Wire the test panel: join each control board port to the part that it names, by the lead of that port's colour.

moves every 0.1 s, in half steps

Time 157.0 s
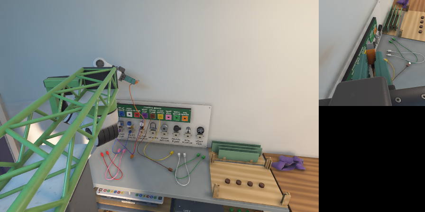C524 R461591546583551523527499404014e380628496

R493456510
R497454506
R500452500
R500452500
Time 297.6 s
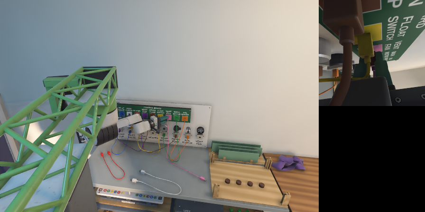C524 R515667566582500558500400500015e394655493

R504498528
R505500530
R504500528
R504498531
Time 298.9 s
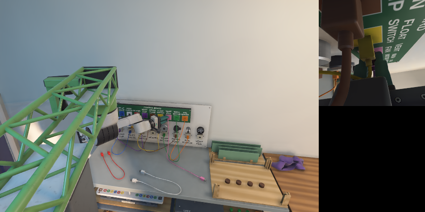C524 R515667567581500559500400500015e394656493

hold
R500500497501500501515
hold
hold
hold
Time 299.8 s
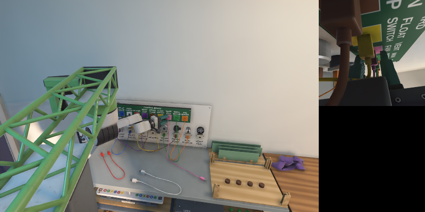C524 R515667567581500559500400500030e394656493

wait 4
R499498501
hold
R500500500
hold
R498500496
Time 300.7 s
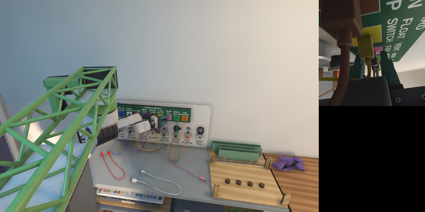C524 R515667567581500559500400500029e394655493

R490498482
R481496462
R466492432499502499500
R456488406499502501500
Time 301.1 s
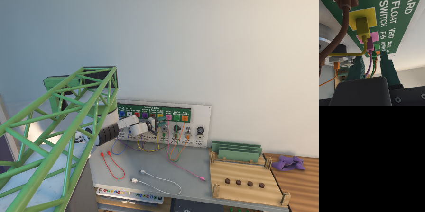C524 R511667559581500559500400500030e388657487

R466488388503500511500e439490448
R484490383509500525500e450472472
R501496391513504542500e466438515
R510504405516506556500e489406558
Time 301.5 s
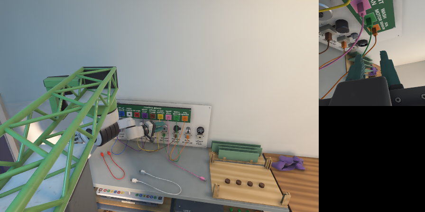C524 R506665536580511559517402495030e377651481

R516510416516508562500e517384590
R519512422513512565500e547378605
R521516426512516566500e577376608
R525520427509520566500e603376606
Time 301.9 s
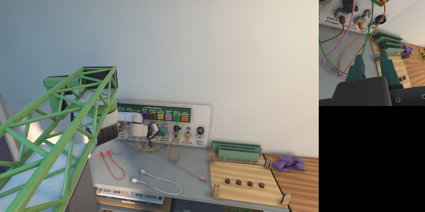C524 R510668517572545554562425480030e386627501

R531522433505526565500e626374594
R534526435502532562500e638380575
R538530440497538558500
R542532441496544554500
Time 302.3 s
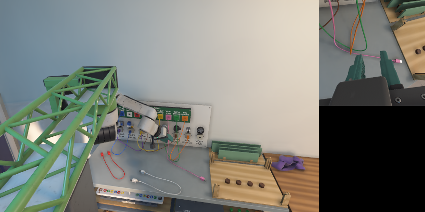C524 R517674503557573538581458460030e413602517

R545532446496550545500
R545534452494554538500e605430506
R543532461494556530500e592444496
R543530466495556523500
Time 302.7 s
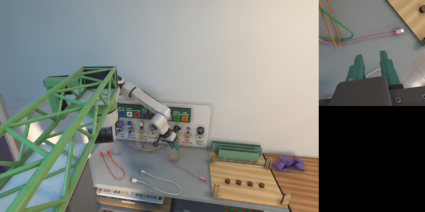C524 R527681494546587516568477431030e436587519

R542528471498556517500
R540528475500554514500
R539528479502554510500e551506499
R538528481504554507500e548518499
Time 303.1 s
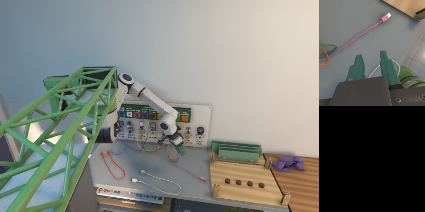C524 R535687489540592499538482409030e449585518

R539528482506554505500
R542530482507556504500
R545532487509556503500
R549536489511556500500e542554499
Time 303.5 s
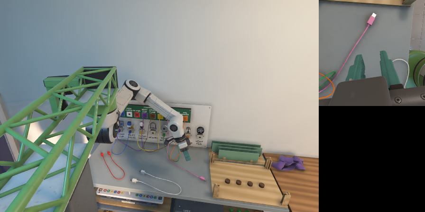C524 R544694486535593489500488401030e457595519

R556544490513558498500e549558494
R561552491516556498500
R564562497514548497500
R561564500511536497500
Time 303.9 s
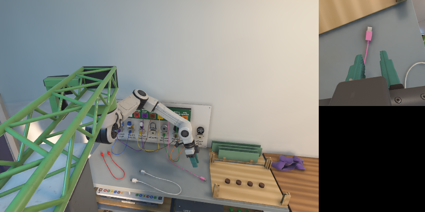C524 R556704484532594485467497406030e469609516

R544556500507520498500
R523538499e525528488
R508520500e511512494
Re501504499
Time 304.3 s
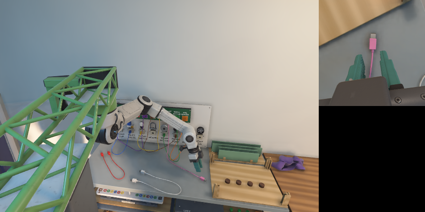C524 R562713484531594485458500409030e475617514

hold
hold
R504506498497504492500
R511516494492510485500
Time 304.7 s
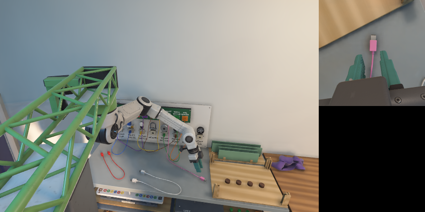C524 R563714484533593484457500410030e474619514

R514526491485516478500
R517532488481518471500
R514536491481520468500
R513534493482520469500
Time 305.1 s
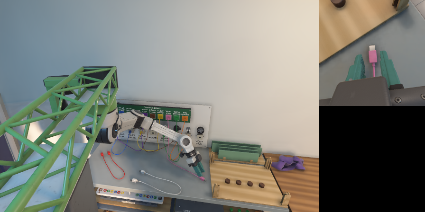C524 R566721482548581466444498417030e463639512

R508532494485518472500
R505530494487514476500e471586461
R503526497492508485500e488552472
R501518499497504494470
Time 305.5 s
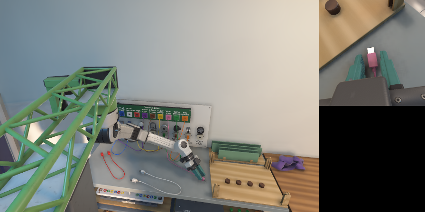C524 R567727481555571456437500422030e457657504

R500508500
hold
R500500500
hold
